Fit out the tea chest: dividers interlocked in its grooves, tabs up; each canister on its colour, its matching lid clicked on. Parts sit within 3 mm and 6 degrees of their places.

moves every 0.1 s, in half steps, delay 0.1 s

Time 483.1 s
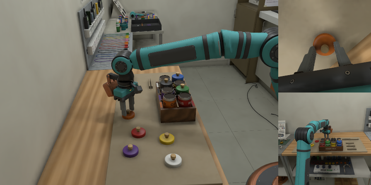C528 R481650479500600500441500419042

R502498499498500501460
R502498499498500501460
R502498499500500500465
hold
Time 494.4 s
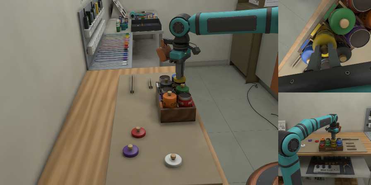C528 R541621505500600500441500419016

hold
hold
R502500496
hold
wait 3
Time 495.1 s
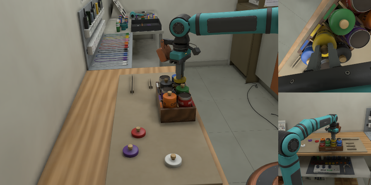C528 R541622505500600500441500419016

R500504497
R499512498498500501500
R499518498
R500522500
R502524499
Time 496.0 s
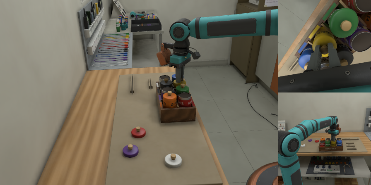C528 R541626505499600500441499419017

R502510499
R500498497
R502486499
R502480499
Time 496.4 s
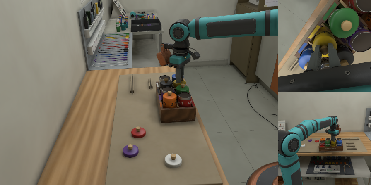C528 R541627505500600500441500419016

R502474499
hold
hold
R502494499
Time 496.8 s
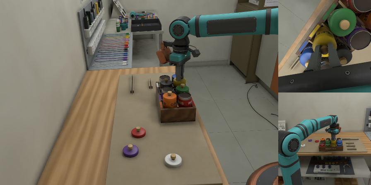C528 R541624505500600499441499419016

hold
R502494499
hold
R502502499
R502514499
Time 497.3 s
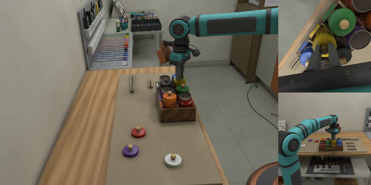C528 R541623505500600499441499419016

R502520499
R502518499
R502512499500500500518
hold
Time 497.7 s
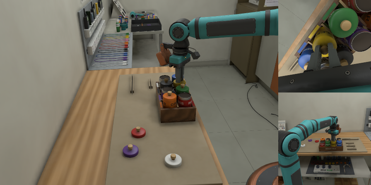C528 R541627505500600499441499419016

hold
hold
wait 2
R503482500
R502458499
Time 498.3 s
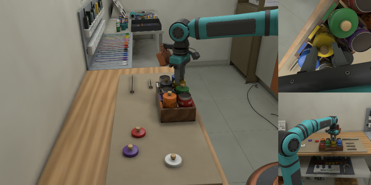C528 R541627504500600500441499419034

R498424494
R489404481500500500508
R466420453
R443450425
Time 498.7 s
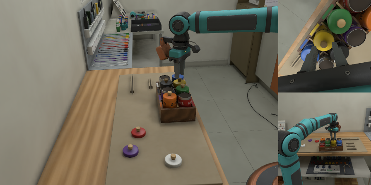C528 R540615503500600500441499419042

R426478403
R417490394
R415496391
R415498391
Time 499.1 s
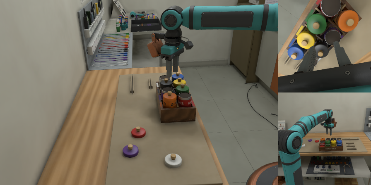C528 R529611490500600500441500419042

R415502391
R417506390
R416516393
R419526393
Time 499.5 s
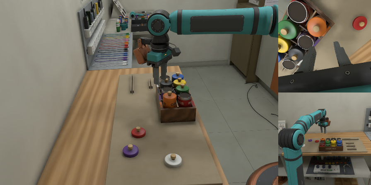C528 R513612470500600500441500419042

R420540398
R425554404
R434574417
R446592430
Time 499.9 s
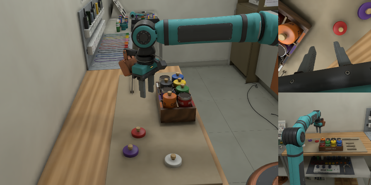C528 R500619454500600500441500419042

R462598448
R476592468
R490572483
R497552492
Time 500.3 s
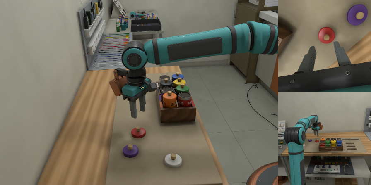C528 R493635445500600500441500419042

R500528500
R501512502
hold
hold
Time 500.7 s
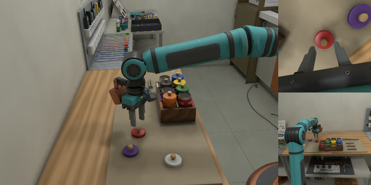C528 R493640445500600500441500419042

hold
hold
hold
R504496502
R502496503
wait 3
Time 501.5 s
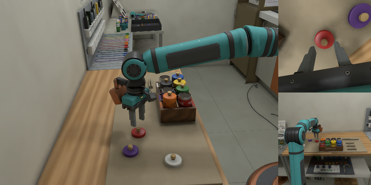C528 R493640445500600500441500419042

R504510502
R504524502
R502540503
R501546502
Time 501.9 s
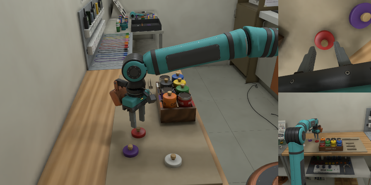C528 R493643445500600500441500419042

R501542502
R503530500
R503516500
hold
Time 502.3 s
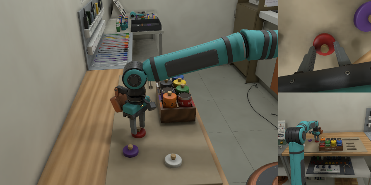C528 R493649445500600499441500419042

hold
R503498500500500500460
R503498500500500500460
R501498502500500500470
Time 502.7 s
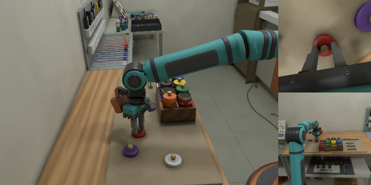C528 R493650445500600500441500419017

hold
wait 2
R503476500
R504450502
R507410502
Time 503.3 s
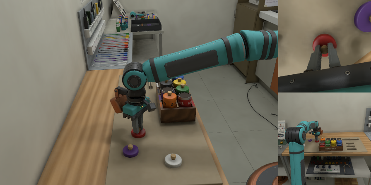C528 R493650445500600500441500419016

R509382506
R524368512
R542370524
R567384537
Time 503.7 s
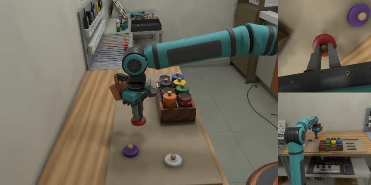C528 R495631447500600500441500419016

R590402551
R607430561
R619452567
R625472569
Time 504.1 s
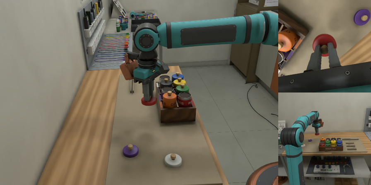C528 R507617453500600499441499419016

R628486572
R628494572
R624500570
R605516559
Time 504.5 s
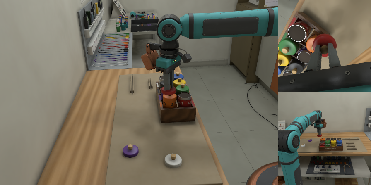C528 R529613466500600499441499419016

R579534544
R548542524
R524540512
R510526503
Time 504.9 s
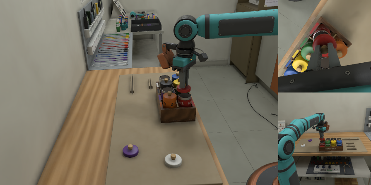C528 R541618473500600499441499419016

hold
hold
hold
hold
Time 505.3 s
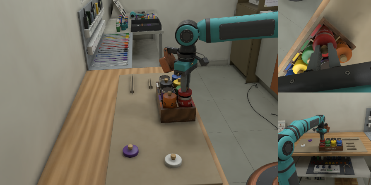C528 R542621473500600500441500419016

hold
hold
R502498499
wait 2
R502504499
R502512499499500498500
R502520499
R502524499
R502526499
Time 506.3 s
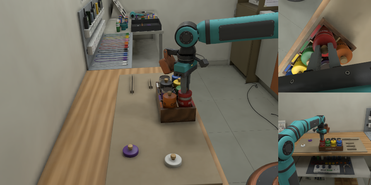C528 R542623473501600499441500419016

R503526500
R503526500
R500526500
R500520500
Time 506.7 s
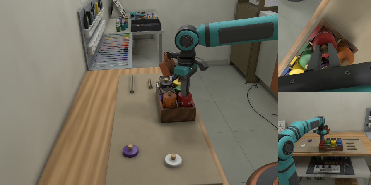C528 R542626473500600499441499419017

R502510499
R502498499
R502486499
R502478499
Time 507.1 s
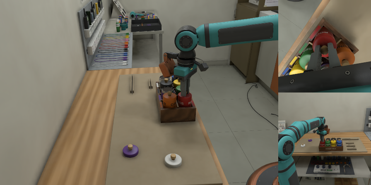C528 R542627473501600499441500419016

R503472500
R504478499
hold
hold
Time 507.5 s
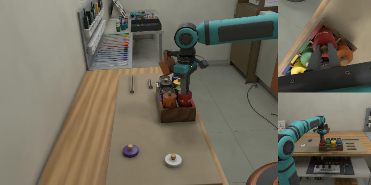C528 R542623473501600499441500419016

hold
R502508499
R502518499
R500522500
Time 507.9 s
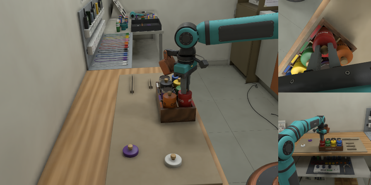C528 R542625473501600499441500419016

R501516502500500500518
hold
R503502500
hold
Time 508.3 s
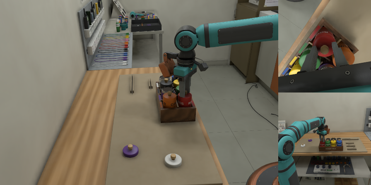C528 R542627473501600499441500419034

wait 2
R502482499
R502458499
R501422494
R500398483500500500508
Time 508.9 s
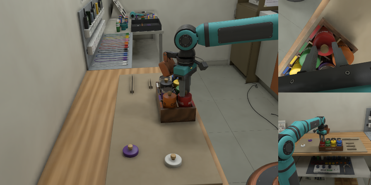C528 R542624473501600499441500419034

R489402451
R478424417
R470454388500500500500
R466476373
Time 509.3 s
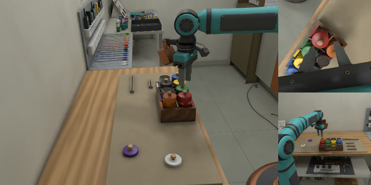C528 R540609465501600499441500419042

R466490369
R465498367
R464504367
R466512366498500501500
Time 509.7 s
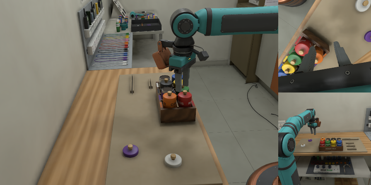C528 R534607446501600500441500419042

R466522369
R465534372
R467554380
R472572391
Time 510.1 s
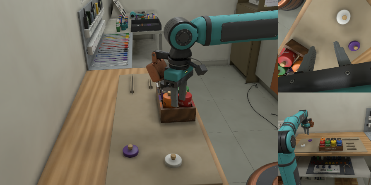C528 R527611422500600500441500419042

R478594409498500501500
R482606429
R489608451
R493600470500500500500
